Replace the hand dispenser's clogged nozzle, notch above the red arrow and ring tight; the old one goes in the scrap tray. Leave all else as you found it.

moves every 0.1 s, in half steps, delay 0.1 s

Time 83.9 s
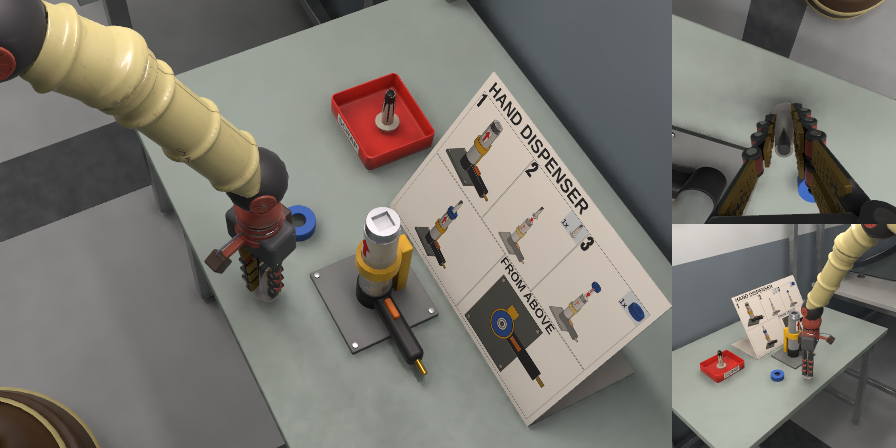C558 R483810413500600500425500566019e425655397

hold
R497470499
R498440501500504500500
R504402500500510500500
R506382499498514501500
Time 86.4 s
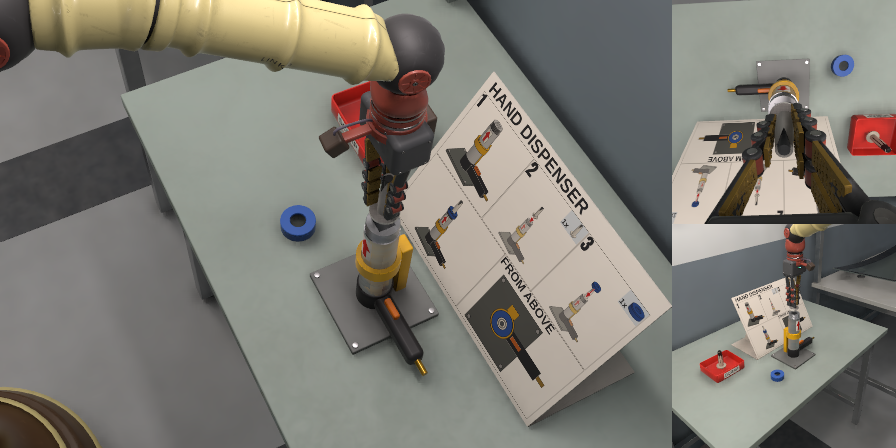C558 R525750413500600500455500590019e427645391

hold
R496506500
R495514498
R495520498
R497514499
R497512499
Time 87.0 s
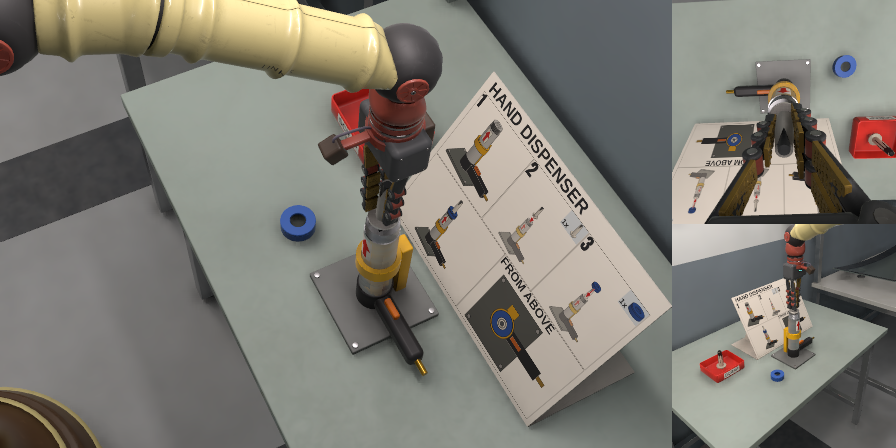C558 R524753413500600500455500590019e428646391

R496508502
R496506500
R496504500
hold
hold
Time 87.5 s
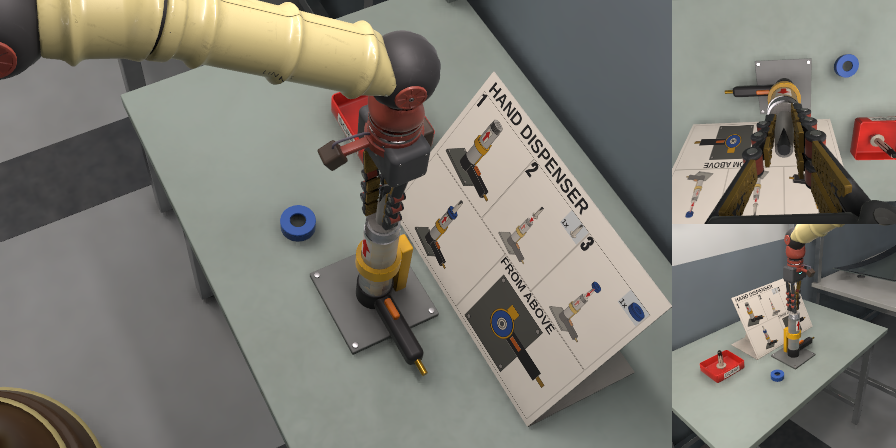C558 R525755413500600500455500589019e429647392

R496502500500500500527
R496500500
R496498500
R496496500
hold
R496490500
R496466500
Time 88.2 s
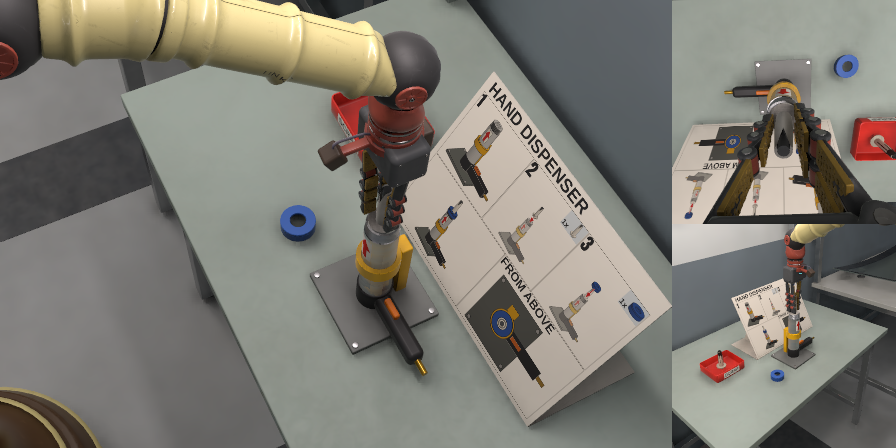C558 R524756413500600500455500589030e429647392

R497442499
R496418502500496500500
R491408504500492500500
R473402526500480500500
R450412550498470501500
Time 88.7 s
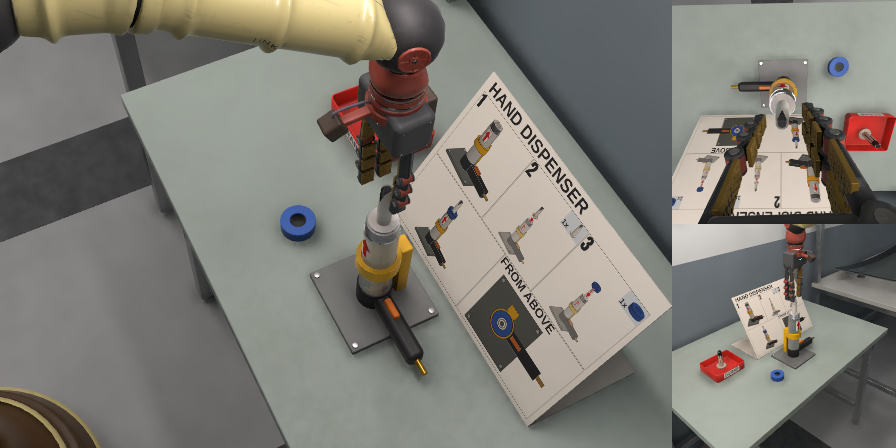C558 R524739414501600500452500588046e425641391

R427448574498464501500
R414496585498462501536
R418546580501462502500
R432578567501462502500
R447602551501462502500
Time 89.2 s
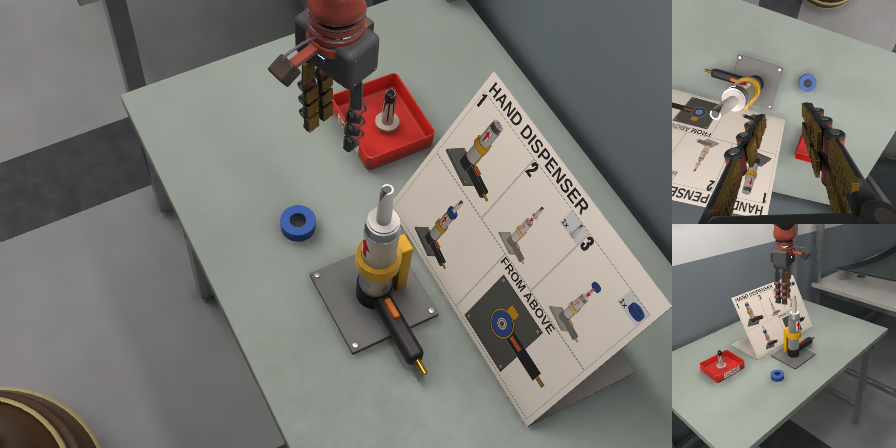C558 R506736433501600500426501568046e413630398

R455612541501462502500
R463618530500462500500
R469622523502462499500
R475624518502462499500
R482626513502462499500
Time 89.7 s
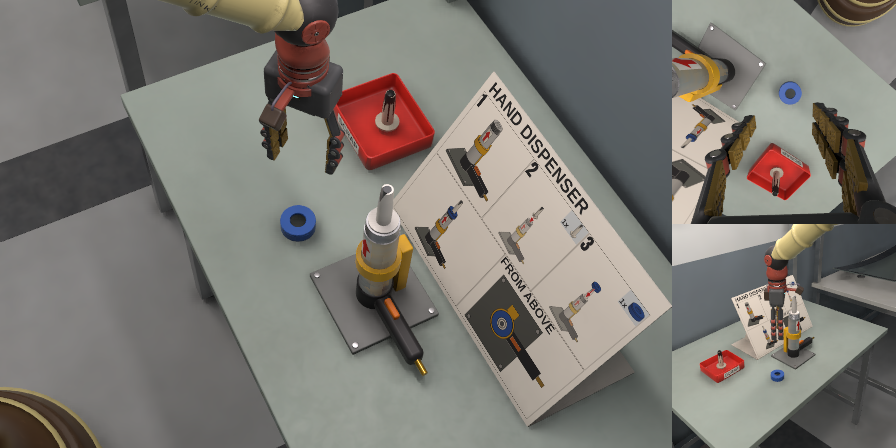C558 R497767442500600499408500539077e416638406

R488624508502462499500
R494616505502466499500
R495592503502472499500
R496564500501480497500
R497528499501490497500
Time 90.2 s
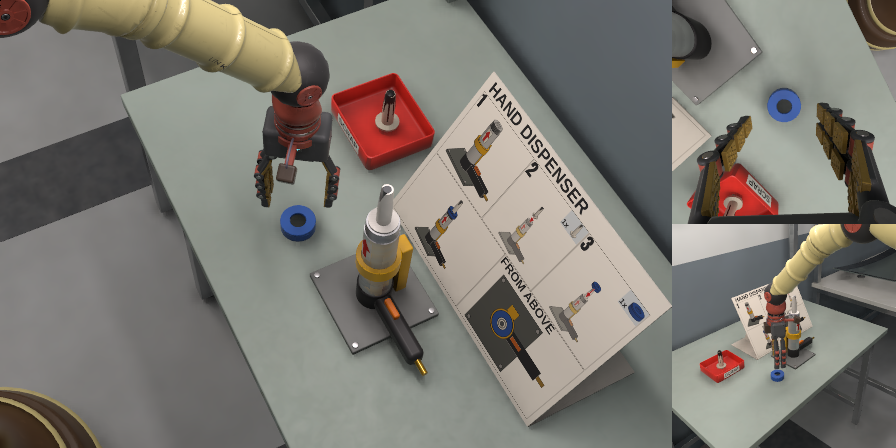C558 R495796444499600500401499511082e423656411

hold
hold
hold
hold
hold
R497520499
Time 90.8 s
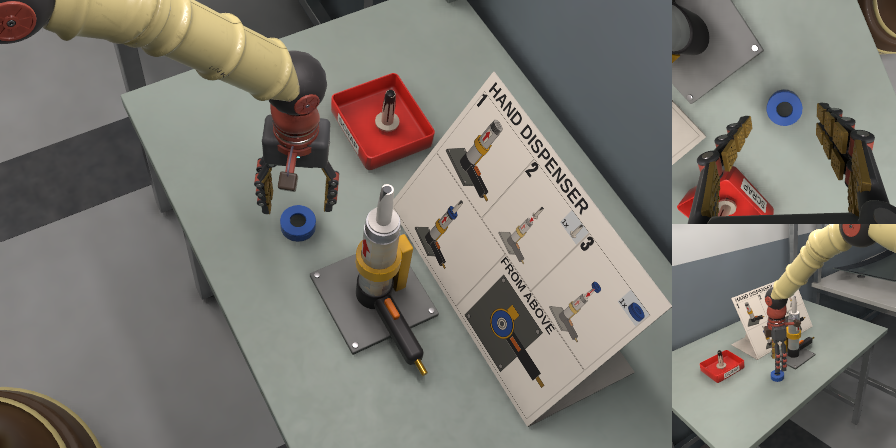C558 R495798444500600500400500508082e424658411

R496544500
R496564500
R498560501500500500460
R496548500500500500460
R496528500501500497460
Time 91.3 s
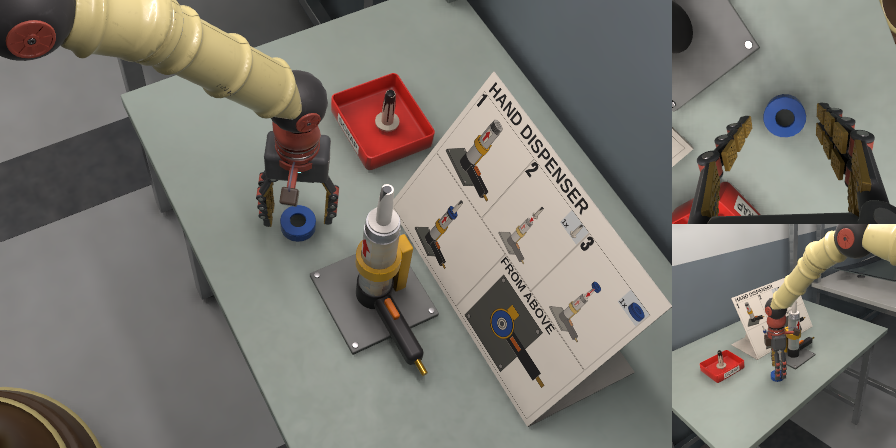C558 R495810444499600500400499508082e427667413

R497510499
hold
R497496499500500500460
R497496499500500500460
R497498499500500500460
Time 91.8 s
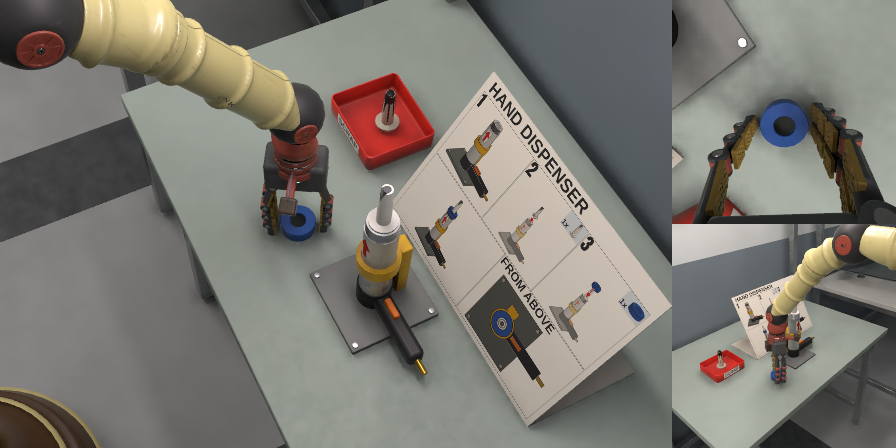C558 R495814444500600500400500508065e428669413

R497498499500500500460
R496498500500500500490
R496498500500500500490
R496498500500500500490
R497492499
R497470499500494500500
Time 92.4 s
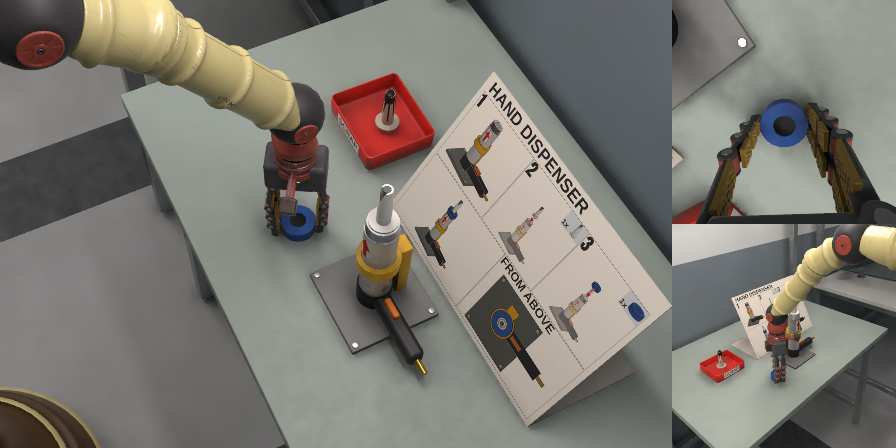C558 R495814444500600500400500508056e428669413

R500440500500486500500
R504402498500470500500
R506376493498454501500
R509364487498444501500
R516362482499440503500
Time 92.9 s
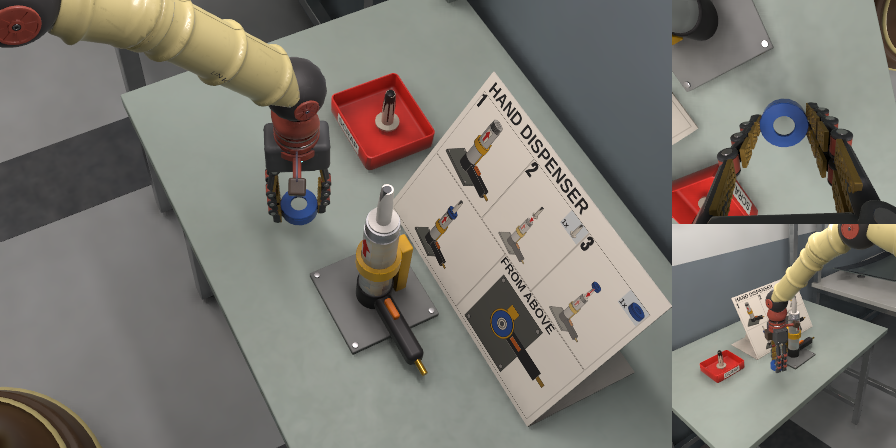C558 R495797443501600500401501488056e424657411

R522366476499440503500
R528366471498442501500
R532370465498442501500
R539370460500440500500
R544376453501440502500
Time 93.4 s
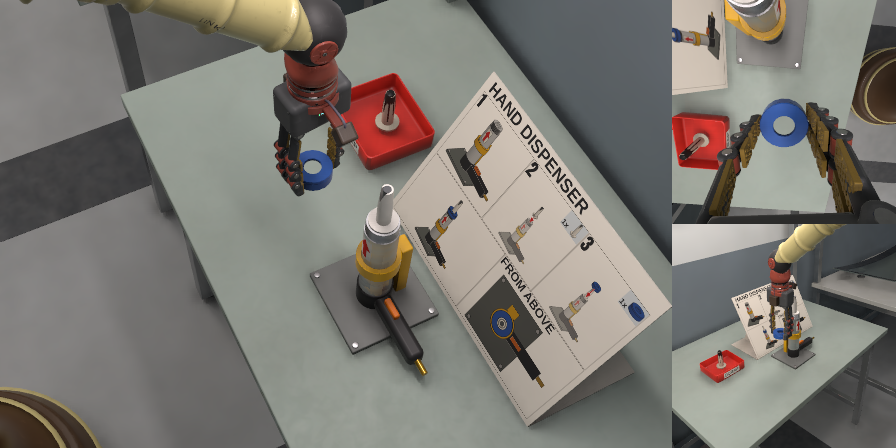C558 R501764437500600500420500440056e418640404

R551382448498440501500
R556390441498442501500
R561402436498442501500
R563426433500446500500
R558458435500454500500
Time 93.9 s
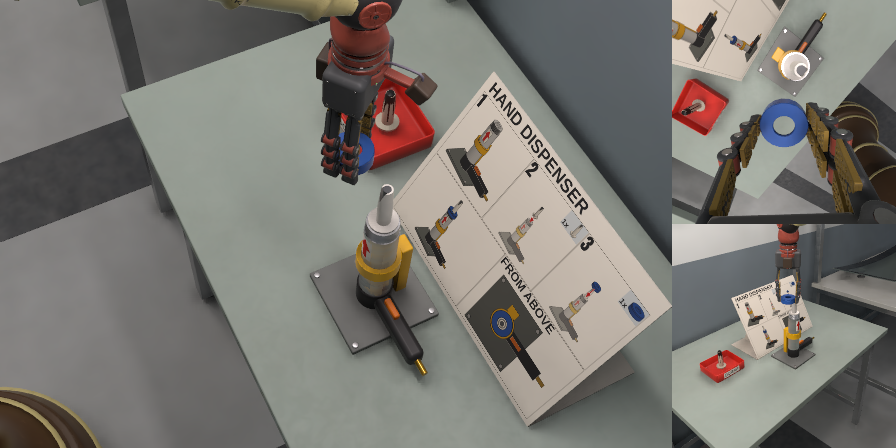C558 R515736423500600500461500408056e419634395

R540500453500466500500
R519526475499476498500
R504524494499486498500
R497506499
hold
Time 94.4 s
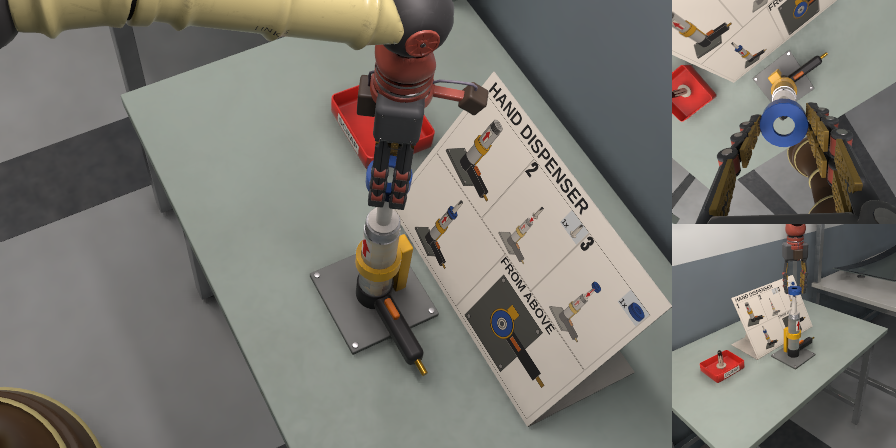C558 R525735413499600500489500401056e425640391

hold
hold
hold
R496524502
R495552503
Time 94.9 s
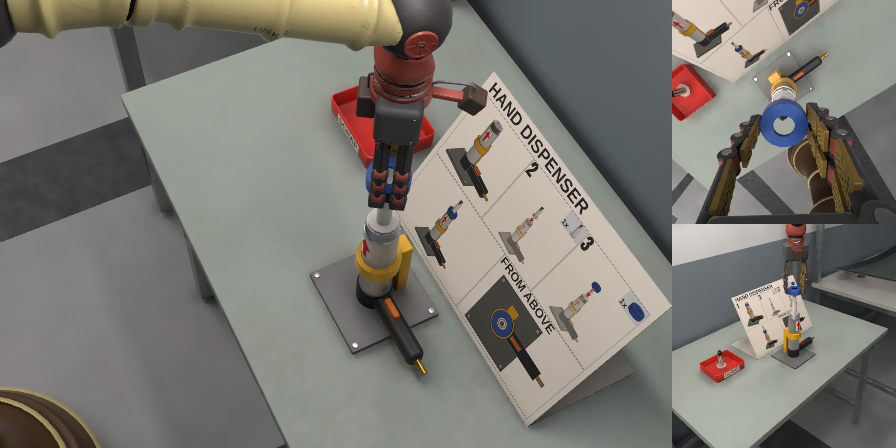C558 R525735413500600500489500401056e425640391

R494586501
R497592499
R496576497
R495550498
R496526500
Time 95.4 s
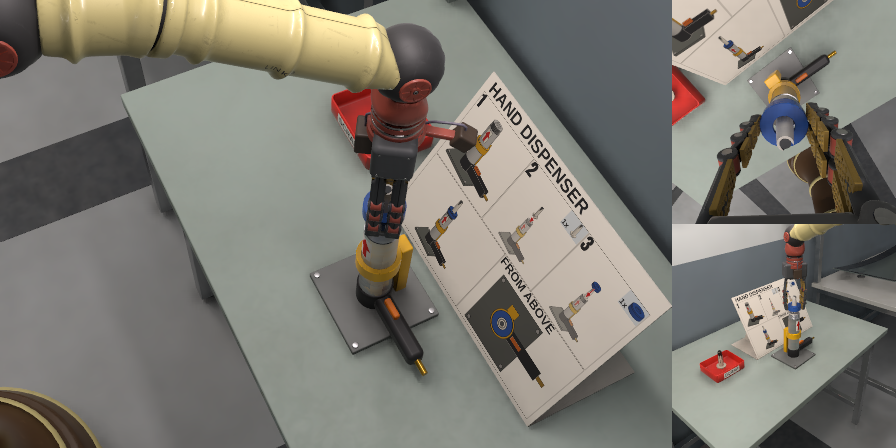C558 R525755413499600500489500401056e429648392

R494522501
R496512500
R496506500
hold
hold
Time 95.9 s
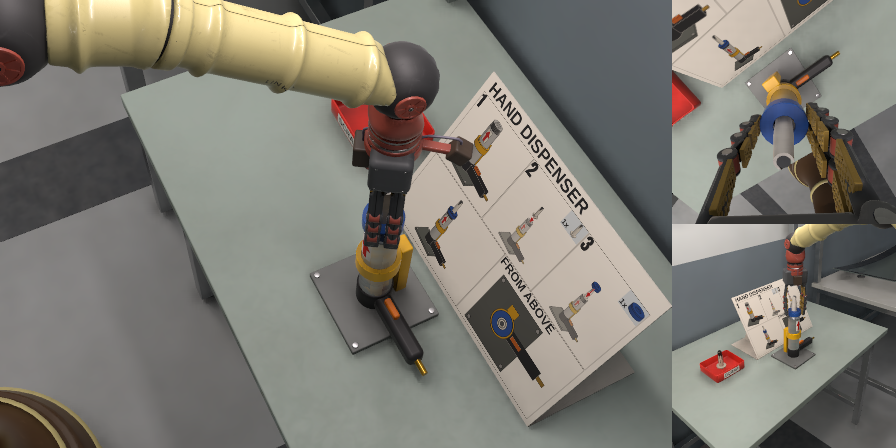C558 R525759413500600500489500401056e430650392

R496502502500524500500
R496502502500554500500
R496500502500588500500
R496500502500610500500
R495500503500622500500
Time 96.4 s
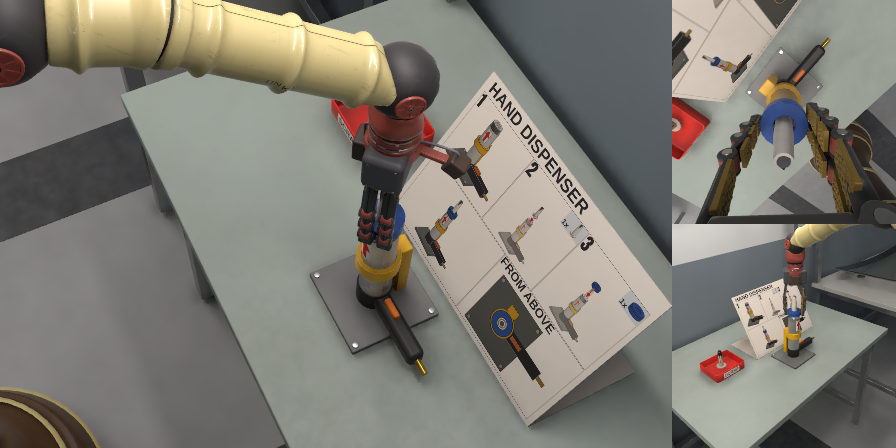C558 R525759413500600500457500410056e430650392

R495500503500626500500
R495500503500626500500
R495500503499626498500
R495500503499626498500
R495500503502626499500
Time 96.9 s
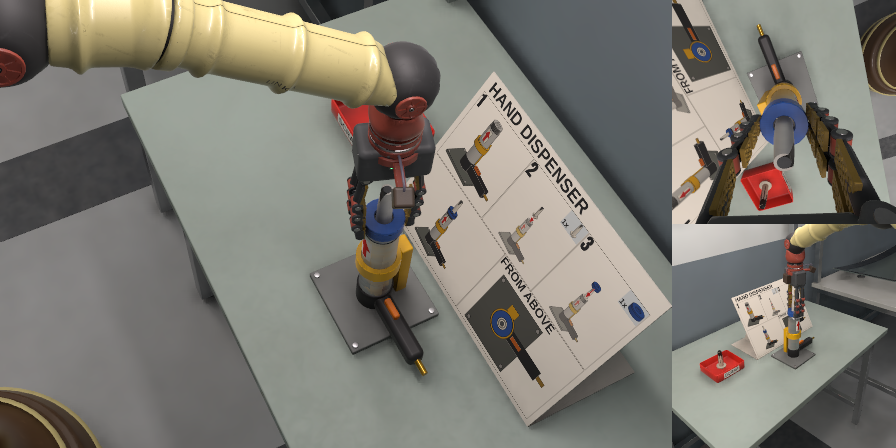C558 R525760413500600500400500497056e430650392

R496500502502626499500
R496500502501626497500
R495500503501626497500
R495500503499626498500
R495500503499626498500
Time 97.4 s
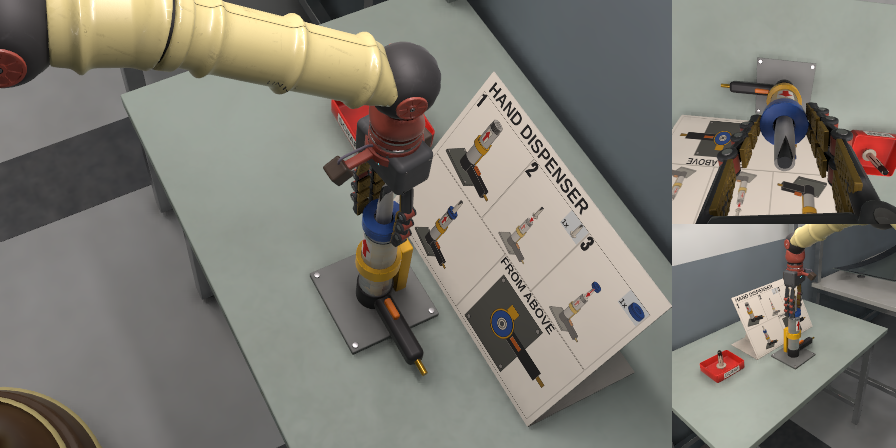C558 R525760413500600500453500588056e430650392

R495500503499626498500
R496500502499626498500
R496500502499626498500
R496500502500626500500
R496500502500626500500
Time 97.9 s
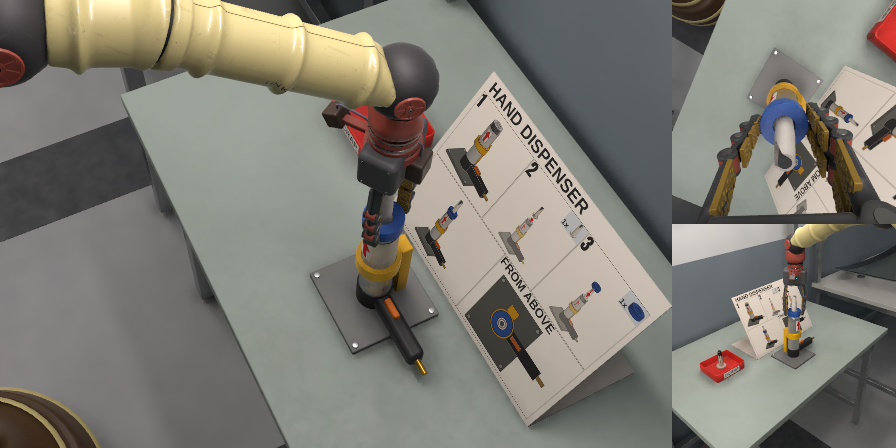C558 R525760413500600500558500582056e430650392

R496500502500628500500
R496500502500628500500
R496498502500626500500
R496500502500622500512
R496498502499602498500
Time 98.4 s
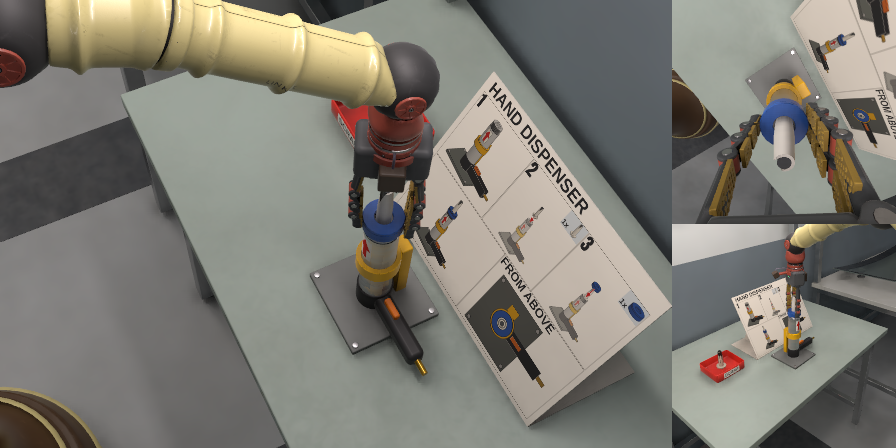C558 R525760413500600500599500484056e430650392

R496498502499574498500
R496498500500540500500
R495496498
hold
Re508504503
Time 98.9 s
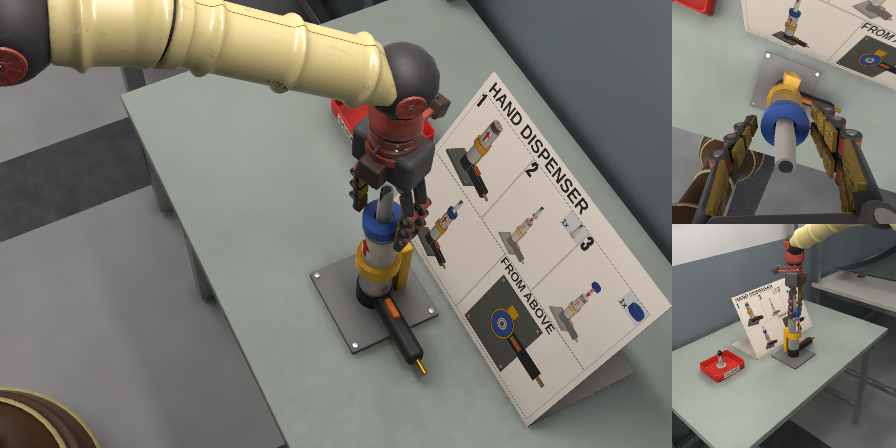C558 R525760413500600500575500434068e430650392

hold
hold
hold
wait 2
R497496499500502500500
R497496499500488500500
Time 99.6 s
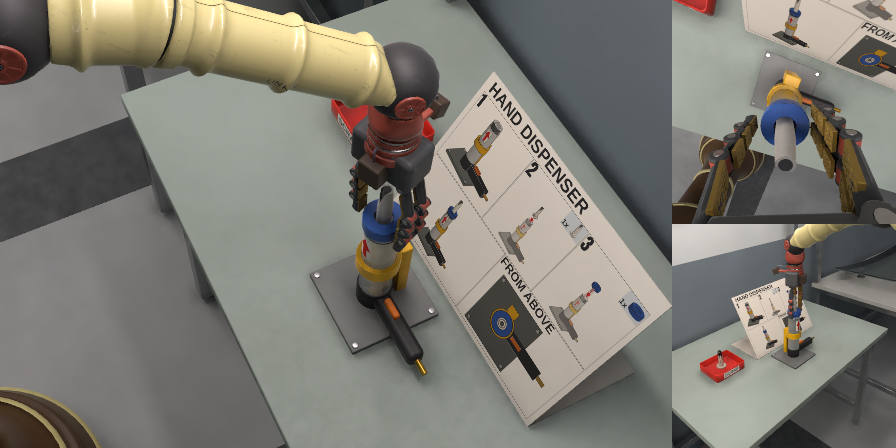C558 R524760413500600500576500434068e430649392

R497494499500464500500
R496494500500432500500
R496494500500402500500
R496496500500382500500
R497494499500376500500
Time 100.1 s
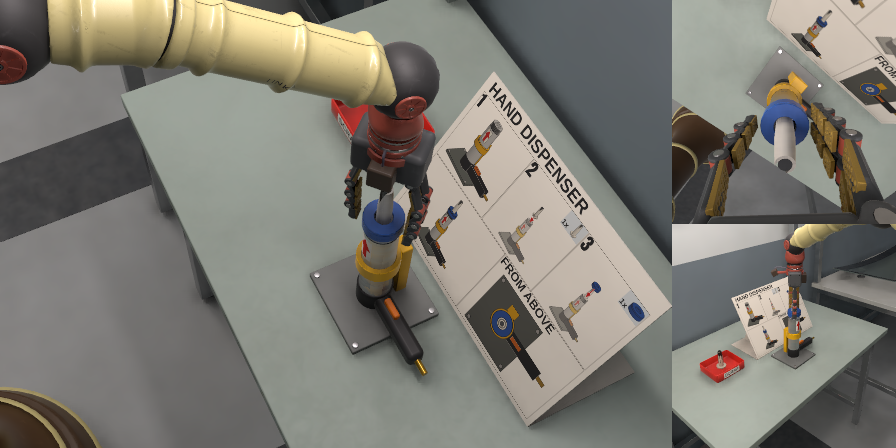C558 R524760413500600500596500472068e430649392

R497496499500374500500
R497496499500374500500
R496496500500376500500
R496496500500376500500
R497496499500376500500
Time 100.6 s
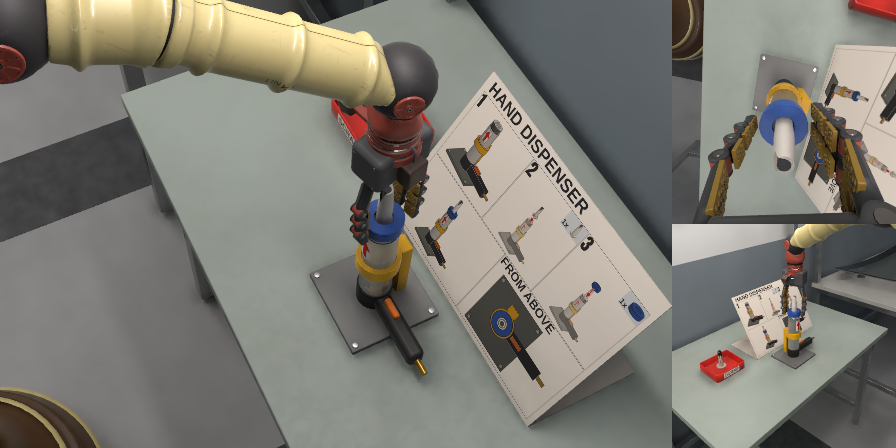C558 R524760413500600500567500574068e430649392

R497496499500376500500
R497496499500376500500
R496496500498374501500
R496496500498374501500
R496496502500376500500
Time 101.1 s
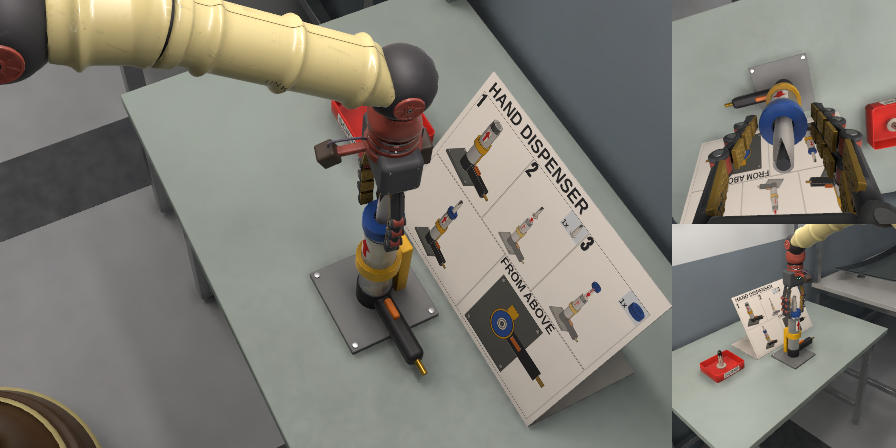C558 R524760413500600500464500593068e430649392

R497496499500376500500
R497496499500376500500
R497494499500376500500
R497494499500376500500
R496496500500374500500
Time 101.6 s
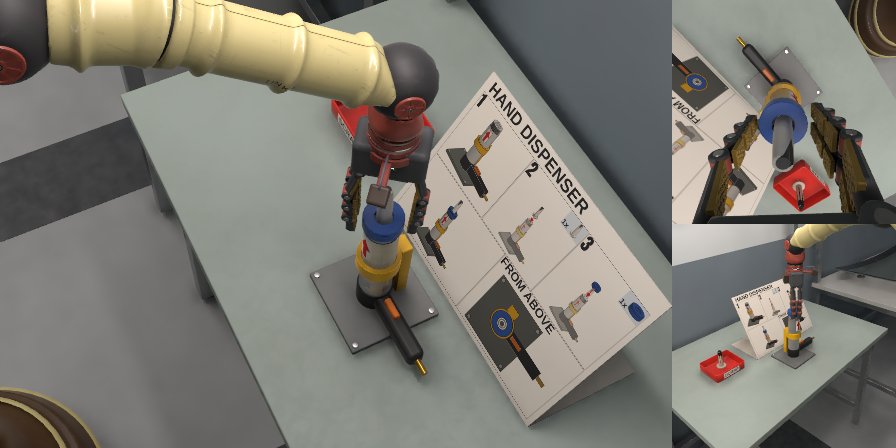C558 R524760413500600500400500509068e430649392

R496496500500374500500
R496496500500388500460
R497494499499414498460
R497496499499444498460
R496496500500474500500
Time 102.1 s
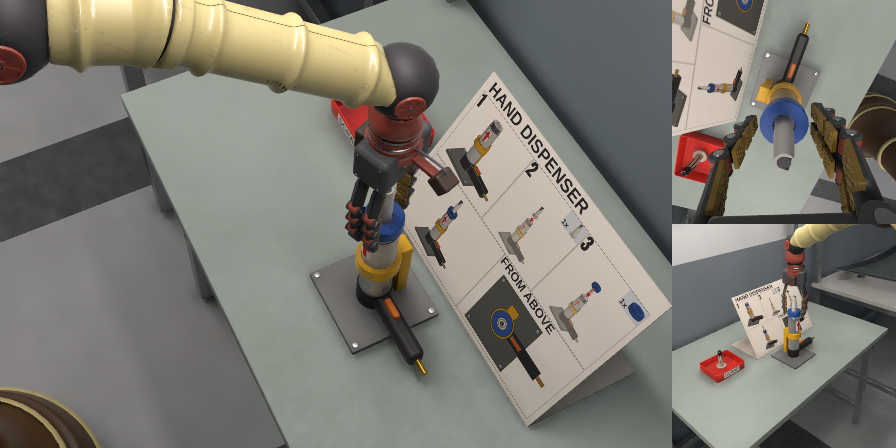C558 R524760413500600500439500421068e430649392

R496496500500494500460
R497496499500500500460
R498496501500500500490
R498496501500500500490
R498496501502500499490
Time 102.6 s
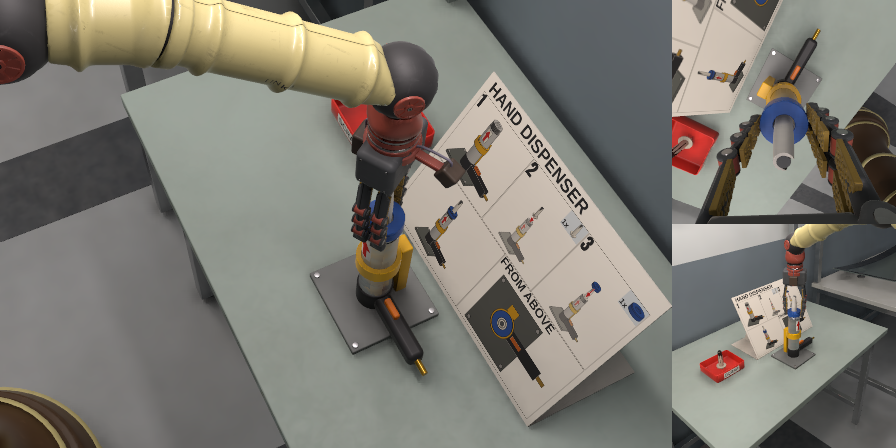C558 R524760413500600500448500414057e430649392

hold
hold
R498496501500526500500
R498496501500554500500
R497496499501588497500
R497496499501610497500
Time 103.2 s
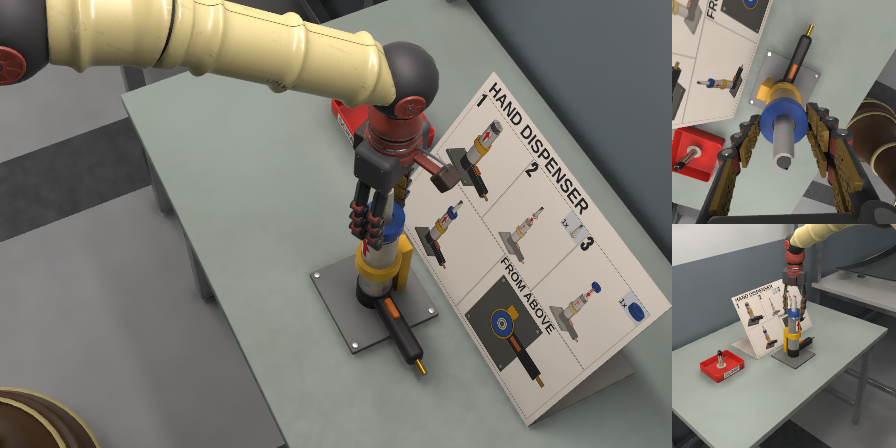C558 R524760413500600500434500425056e430650392

R497496499502624499500
R497496499502624499500
R496496500501624497500
R496496500501626497500
R496496500501626497500
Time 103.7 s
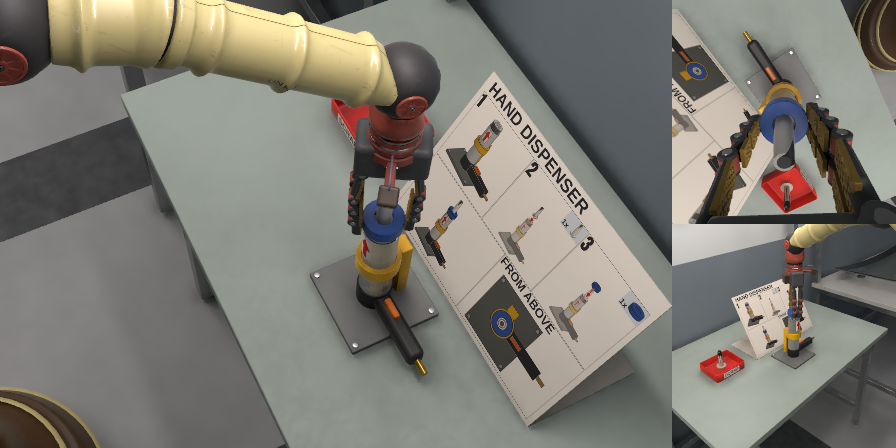C558 R525760413499600500402499519056e430650392

R495496498499624498500
R493496499499624498500
R493496499499626498500
R494496501499626498500
R494496501499624498500
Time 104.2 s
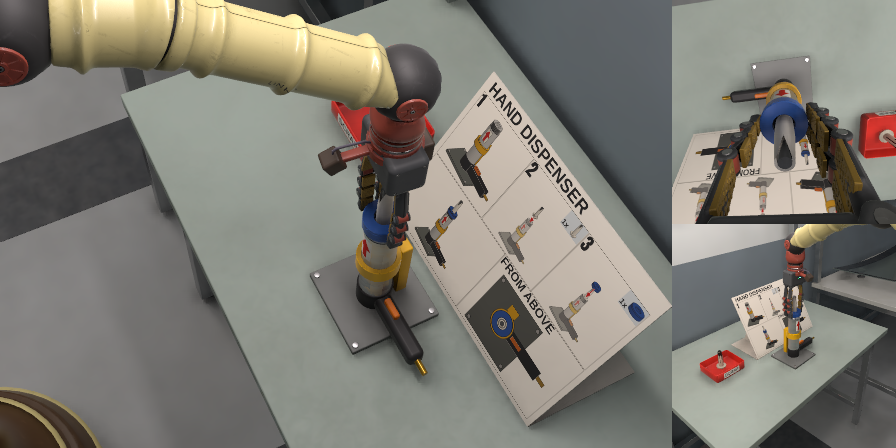C558 R525760413500600501474499596056e430649392

R492496502499624498500
R492496502500624500500
R493496503500626500500
R493496503500626500500
R493496503500624500500
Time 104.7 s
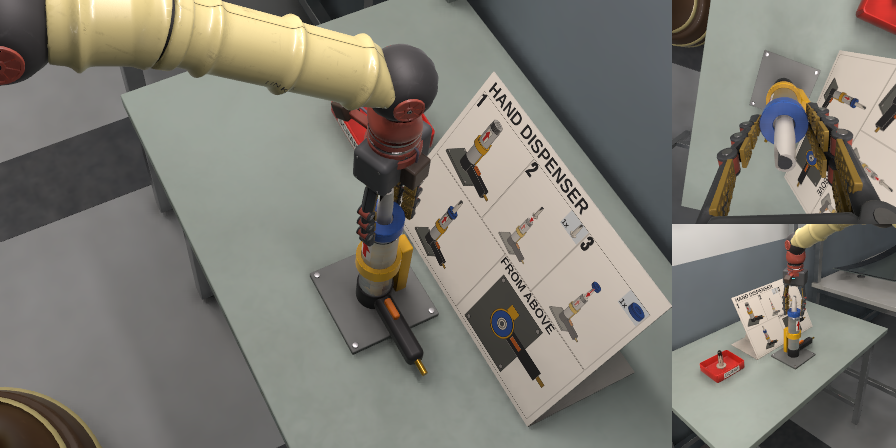C558 R525760413501600500575499566056e429649392

R495496503503624501500
R495496504502624499500
R495496504502622499512
R495496504502600499500
R495496504502574499500
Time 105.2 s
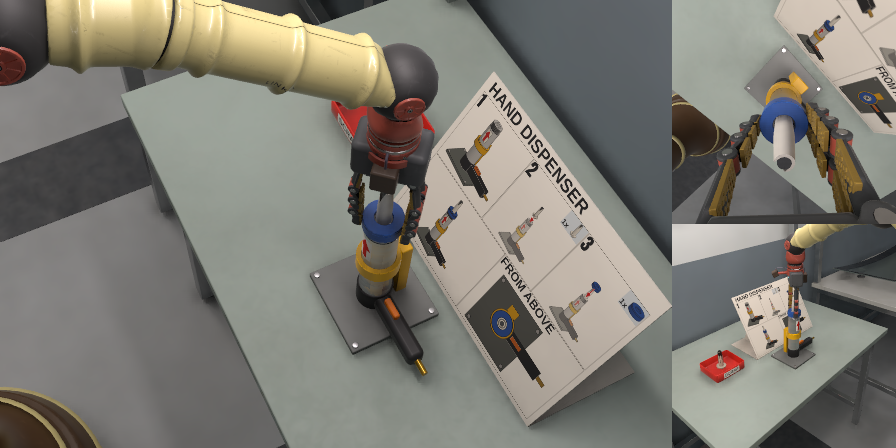C558 R524760413500600500593500463056e430649392

R497496504502540499500
hold
hold
R496496500500500500500
hold
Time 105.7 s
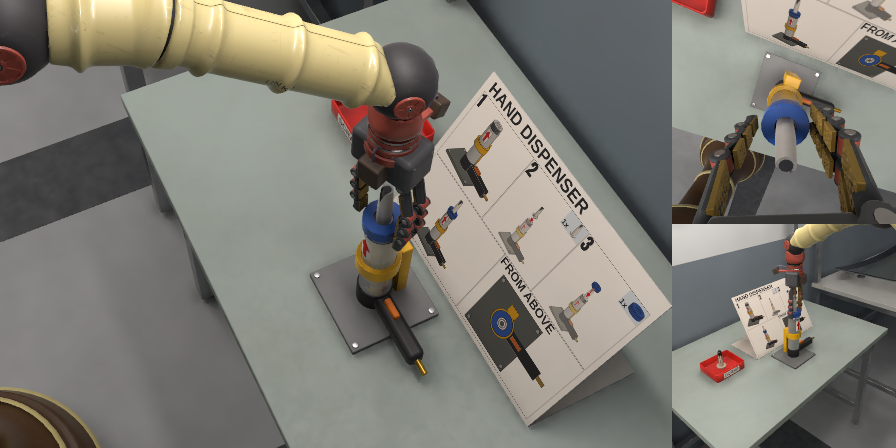C558 R524760413500600500575500434068e430650392

hold
hold
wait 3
R495494498
hold
hold
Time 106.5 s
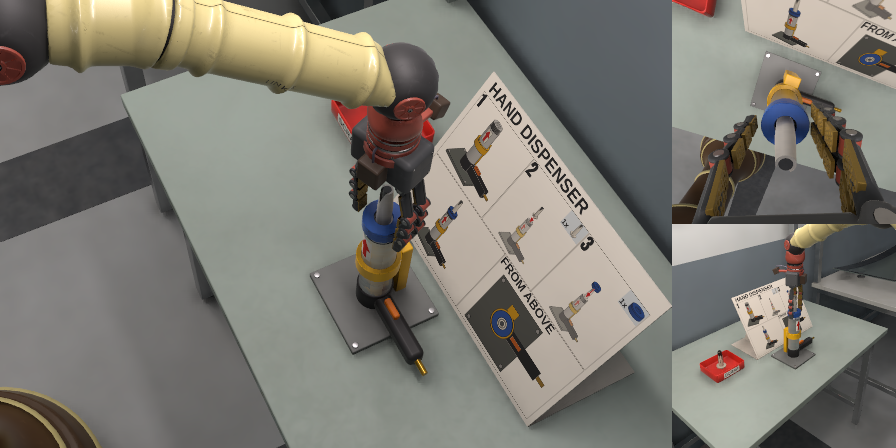C558 R524760413500600500575500434069e430650392

hold
hold
R496496502499474498500
R496496502499446498500
R496496500500414500500
R497496499500392500500
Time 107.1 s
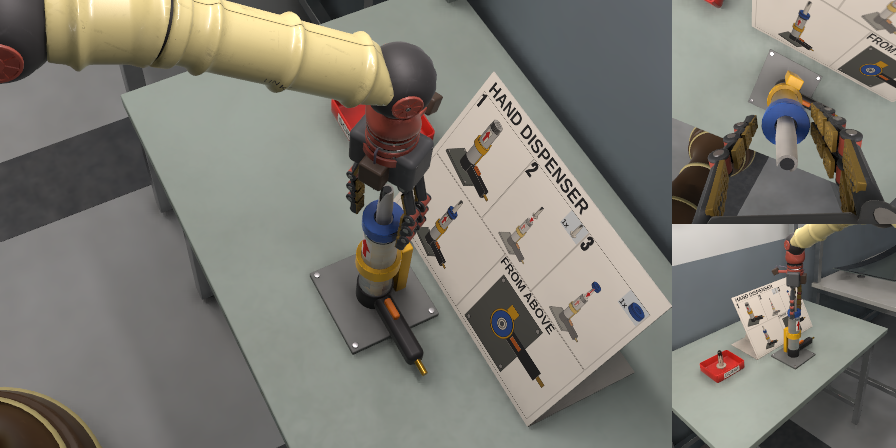C558 R524760413501600500586499448069e429649392

R499496498500378500500
R497496499498374501500
R496496500498374501500
R496496500500376500500
R497496499500376500500
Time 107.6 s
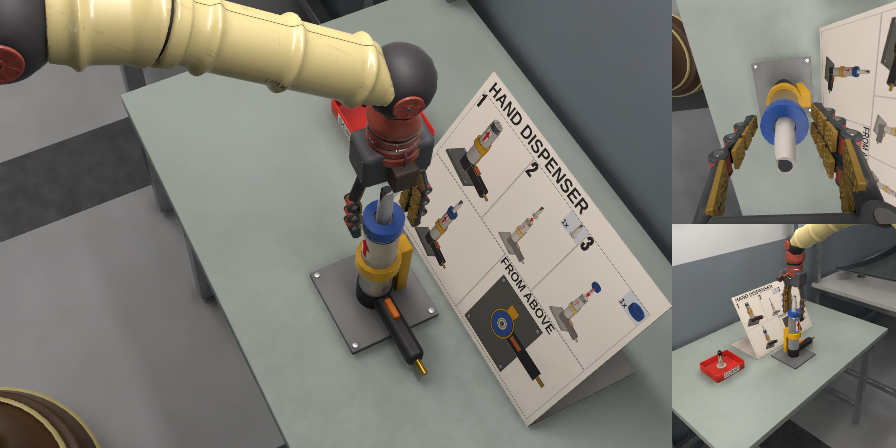C558 R524760413500600500588500548068e429649392

R496496497500376500500
R496496500498376501500
R496496500498376501500
R498496501500374500500
R497496499500374500500
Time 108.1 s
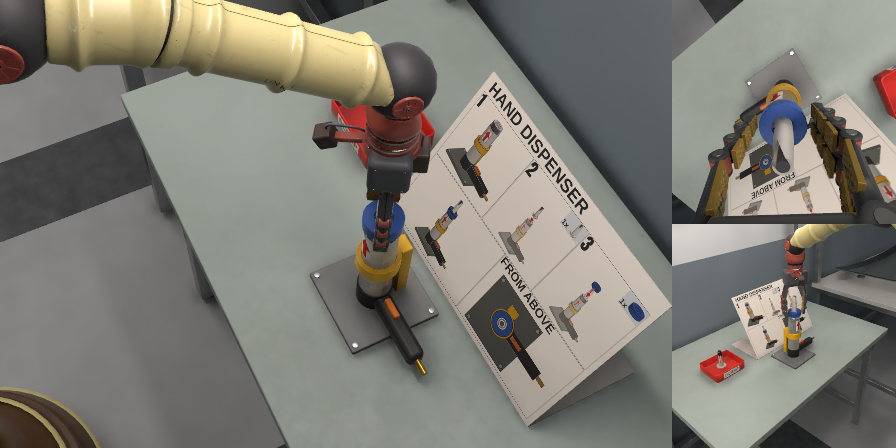C558 R524760413500600500497500600069e429649392

R497496499500376500500
R496496500498376501500
R496496500498376501500
R496496500500376500500
R497496499500376500500
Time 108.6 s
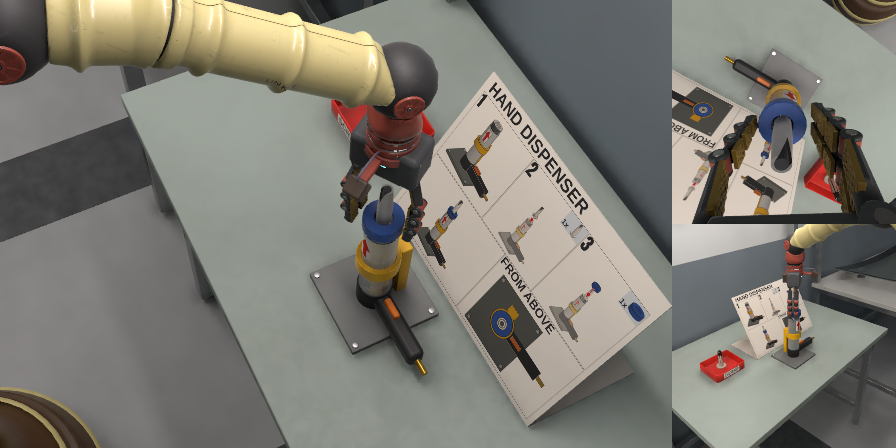C558 R524760413500600500409500541068e430650392

R497496499500374500500
R496496500500374500500
R496496500500380500460
R497494499500400500460
R497494499500426500460
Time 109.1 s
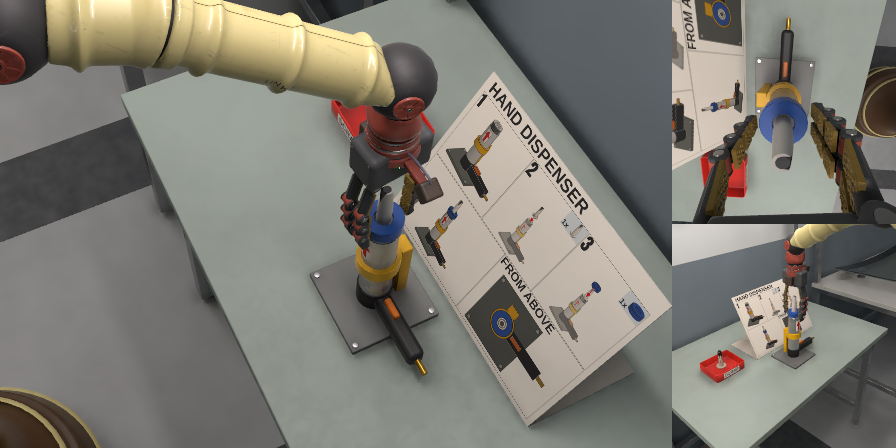C558 R524760413500600500422500437068e429649392

R497496499500460500500
hold
R496496500500498500460
R496496500500500500460
R496496500500500500490
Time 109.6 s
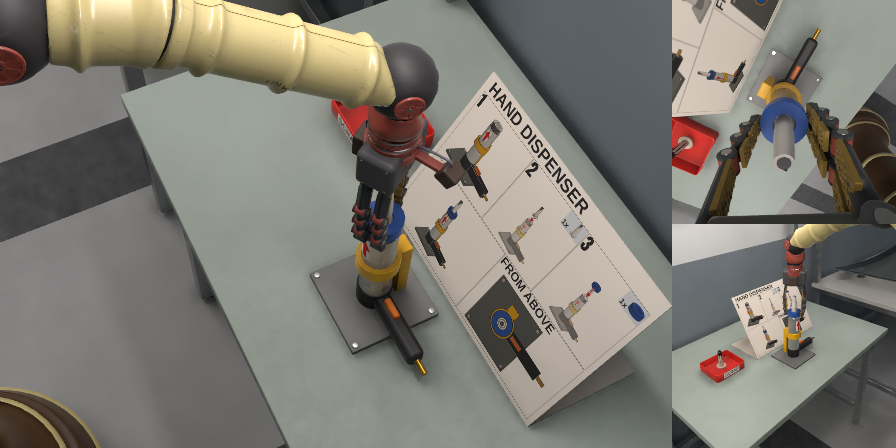C558 R524760413500600500448500414057e430650392

R496496500499502498490
R496496500500502500490
R496496500500500500500
hold
hold
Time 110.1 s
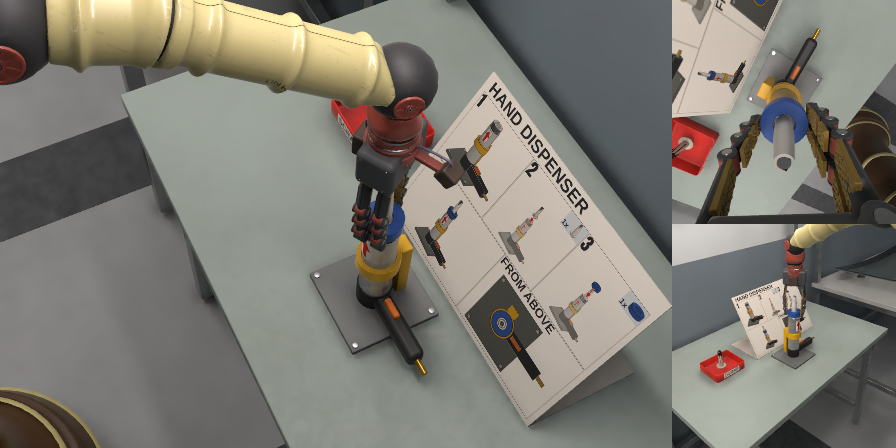C558 R524760413500600500448500415056e429649392

hold
R496496500500524500500
R496496500500554500500
R496496500502586499500
R496496500502610499500
R496496500502622499500
